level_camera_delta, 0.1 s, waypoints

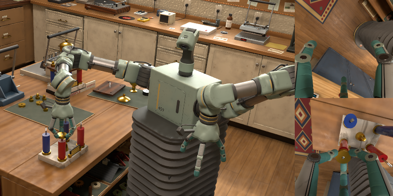R -289 857 1445, -1 100 0, 72 1 70, 33, tips 0 -25 146, 20 10 146, -22 12 146. L 249 717 1109, 0 100 0, -69 0 73, 142, tips 0 82 147, 71 -41 147, -71 -41 147. Base. Camera 1019, 4 41 91, 100 -9 0

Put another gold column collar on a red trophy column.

R500522500500500500507t500496501i504502501m496502501 L499500500 B500500500
